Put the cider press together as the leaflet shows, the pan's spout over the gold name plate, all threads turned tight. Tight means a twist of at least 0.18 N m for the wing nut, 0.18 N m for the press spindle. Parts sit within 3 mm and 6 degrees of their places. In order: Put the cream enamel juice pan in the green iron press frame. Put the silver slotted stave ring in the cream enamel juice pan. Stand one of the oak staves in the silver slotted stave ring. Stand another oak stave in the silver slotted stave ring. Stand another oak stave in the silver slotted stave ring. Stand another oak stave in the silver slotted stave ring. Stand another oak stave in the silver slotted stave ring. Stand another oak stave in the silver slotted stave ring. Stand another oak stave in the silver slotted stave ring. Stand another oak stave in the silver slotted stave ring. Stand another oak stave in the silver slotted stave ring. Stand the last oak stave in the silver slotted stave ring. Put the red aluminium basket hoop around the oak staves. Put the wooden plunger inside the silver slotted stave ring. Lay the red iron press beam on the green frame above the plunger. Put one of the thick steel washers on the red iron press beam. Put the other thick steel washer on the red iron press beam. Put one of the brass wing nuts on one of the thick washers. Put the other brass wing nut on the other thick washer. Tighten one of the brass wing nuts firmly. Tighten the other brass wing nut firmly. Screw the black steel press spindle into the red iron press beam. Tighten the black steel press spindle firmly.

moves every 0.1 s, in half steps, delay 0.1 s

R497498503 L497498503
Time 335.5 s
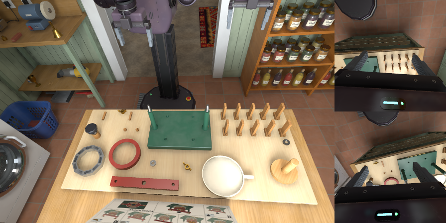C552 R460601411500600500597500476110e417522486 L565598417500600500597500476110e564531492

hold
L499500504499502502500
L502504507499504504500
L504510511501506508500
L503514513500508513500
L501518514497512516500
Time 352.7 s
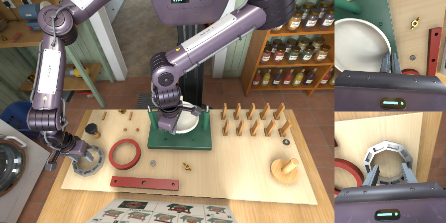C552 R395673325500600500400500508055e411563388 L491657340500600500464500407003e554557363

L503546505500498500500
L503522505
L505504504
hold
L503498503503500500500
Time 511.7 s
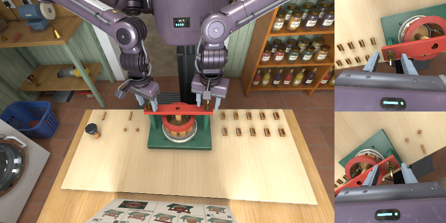C552 R468636360500600500406500534054e411536398 L524636355500600500401500514054e591538371

R503498503500388500500 L502498501500388500500
R502498501500388500500 L502500501500388500500
R502498501500388500500e502502494 L500500503500388500500e502516494
R503500503500386500500 L500498503498388499500e493496499
R500500503500386500500 L502498504498386499500e496498499
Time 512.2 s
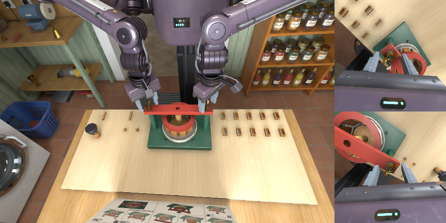C552 R468636360500600500426500433054e412536397 L524636355500600500441500419054e592541369

R500498503500386500500e498506496 L502498504500386500500e500506497
R500498503500386500500 L502500501500388500500e496500499
R502498501500388500500 L502500501500388500500
R502498501500388500500e501506496 L502498501499386502500e500498500
R500498503500396500460 L502500501499394502460e497492503
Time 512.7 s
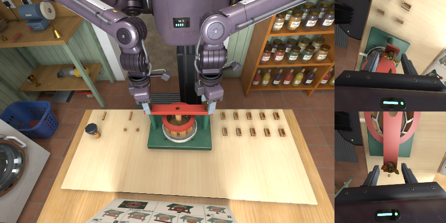C552 R468636360500600500526500403054e412536397 L524636355500600500545500411054e592542369

R500498503500436500460 L500498503500436500460
R500498503500478500460 L500498503500478500460
hold
R502500501
R502500501500500500460 L500500503500500500460
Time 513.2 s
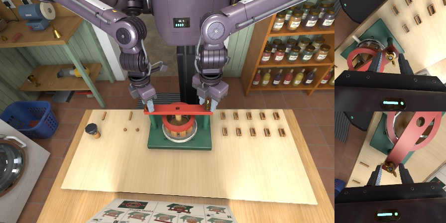C552 R468636360500600500552500415027e411536398 L524636355500600500569500427026e592541369

R502498501500500500473
hold
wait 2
R502498501499548502500 L500498503500548500500
R502498501499596502500 L500498503500596500500e491482505
R502498501500612500500 L500498503500610500500
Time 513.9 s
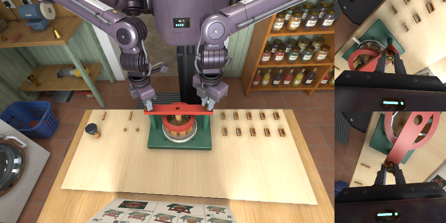C552 R468636360500600500529500404019e411537397 L524636355500600500548500412019e591539370

R502498501498614499500 L500498503500610500500e491478508
R502498501498612499500 L500498503500612500500
R502498501500612500500 L502498504500612500500e487478510
R502498501500612500500 L502498504500610500500
R502498501499612502500e499508494 L502498504500610500500
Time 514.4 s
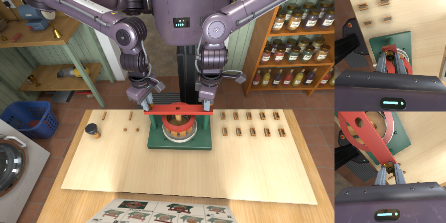C552 R468636360500600501429500430019e409543396 L524636355500600500446500416019e589533373

R502498501499612502500 L502498504500610500500
R502498501499614502500e500506497 L502498504500610500500e480474512
R502498501499614502500e504494498 L502498504500612500500
R502498501499612502500 L502498504500612500500
R502498501499612502500e498506496 L502498504500610500500
